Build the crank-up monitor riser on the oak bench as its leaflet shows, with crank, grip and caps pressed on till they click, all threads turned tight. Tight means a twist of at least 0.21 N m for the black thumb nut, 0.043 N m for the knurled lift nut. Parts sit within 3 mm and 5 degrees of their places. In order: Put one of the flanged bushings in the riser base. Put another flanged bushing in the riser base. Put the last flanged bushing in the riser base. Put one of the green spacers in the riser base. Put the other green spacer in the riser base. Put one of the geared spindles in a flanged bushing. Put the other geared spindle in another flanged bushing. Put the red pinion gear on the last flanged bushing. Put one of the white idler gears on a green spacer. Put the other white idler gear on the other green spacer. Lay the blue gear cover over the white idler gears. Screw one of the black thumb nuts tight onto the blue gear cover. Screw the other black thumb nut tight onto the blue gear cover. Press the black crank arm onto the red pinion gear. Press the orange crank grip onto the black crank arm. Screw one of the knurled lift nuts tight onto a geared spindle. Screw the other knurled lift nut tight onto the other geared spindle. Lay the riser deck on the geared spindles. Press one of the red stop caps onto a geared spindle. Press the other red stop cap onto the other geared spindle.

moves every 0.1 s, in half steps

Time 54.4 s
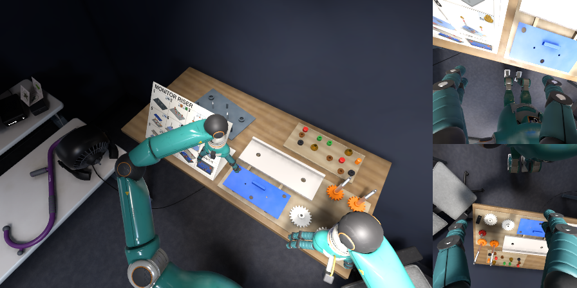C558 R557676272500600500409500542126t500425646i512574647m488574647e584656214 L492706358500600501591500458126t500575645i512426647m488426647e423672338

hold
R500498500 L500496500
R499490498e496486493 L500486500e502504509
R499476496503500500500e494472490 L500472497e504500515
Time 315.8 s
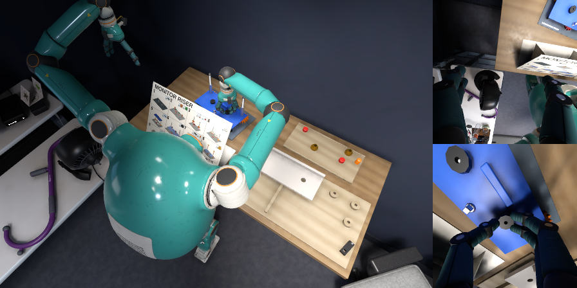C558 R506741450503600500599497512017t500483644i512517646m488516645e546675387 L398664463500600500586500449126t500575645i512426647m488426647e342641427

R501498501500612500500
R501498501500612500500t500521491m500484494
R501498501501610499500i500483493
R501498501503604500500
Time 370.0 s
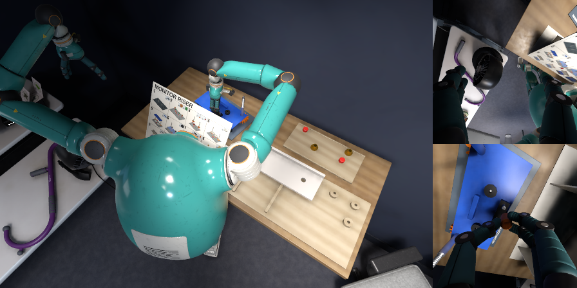C558 R493728447500600500471500404009t500487645i512512646m488512647e555658407 L365664438500600500599500483126t500575645i512426647m488426647e326641384

hold
hold
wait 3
R511506499498500501500
R522512501496500500500
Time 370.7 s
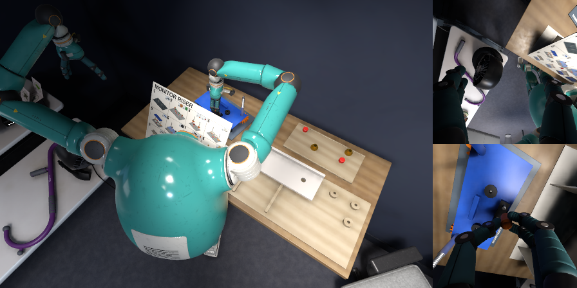C558 R494728447500600500471499404009t500487645i512512646m488512647e556659407 L365664438500600500599500483126t500575645i512426647m488426647e326641384

R520516500
R511514499
R504512498
R500508500
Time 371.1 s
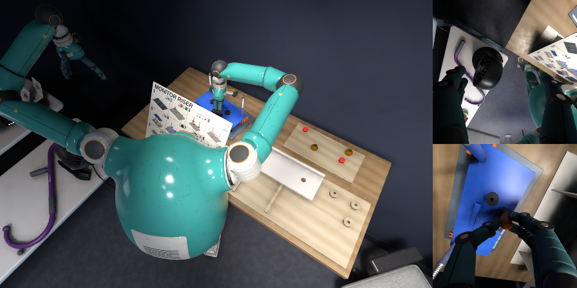C558 R497731447500600498471498404009t500487645i512512646m488512647e558660406 L365664438500600500599500483126t500575645i512426647m488426647e326641384

R500506500
R500506500
R500508500
R500506500
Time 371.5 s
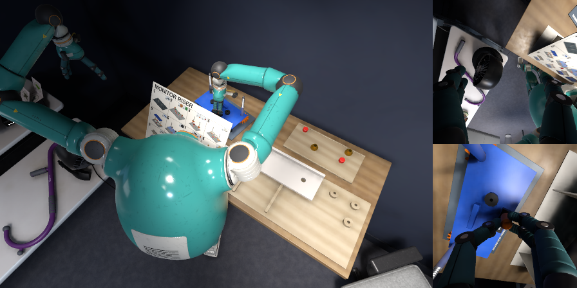C558 R497733447500600498471498404009t500487645i512512646m488512647e558661406 L365664438500600500599500483126t500575645i512426647m488426647e326641384

R500504500
hold
hold
hold
R500506500
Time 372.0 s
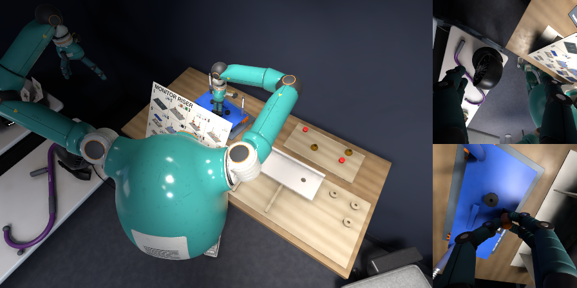C558 R497733447500600498471498404009t500487645i512512646m488512647e558661406 L365664438500600500599500483126t500575645i512426647m488426647e326641384

R500514500
R500520500
R500518500
R500518500t500518491i500485493m500484493
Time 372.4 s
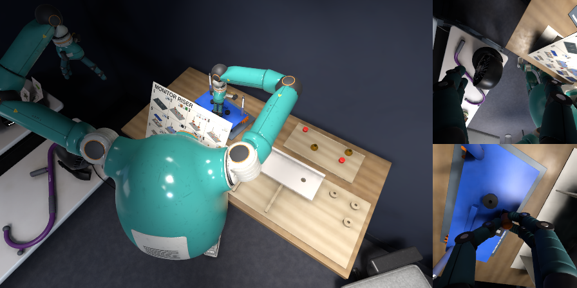C558 R497736447500600498471498404008t500487645i512513646m488512647e558663406 L365664438500600500599500483126t500575645i512426647m488426647e326641384

R498520501t500520490i500483492m500482492
Rt500522488i500481491m500480490
Rt500524487
R498516501
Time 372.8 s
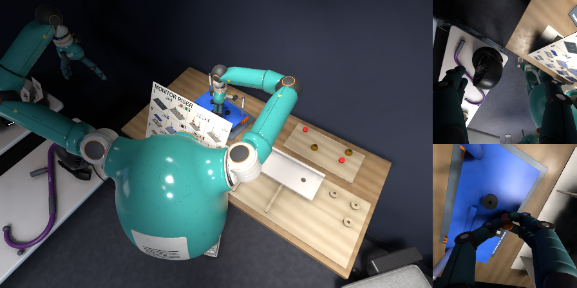C558 R497736447500600498471498404008t500488644i512513646m488512646e558663407 L365664438500600500599500483126t500575645i512426647m488426647e326641385

Rm500480491
R498514501
R498508501
R498502501
R498496501
R498492501
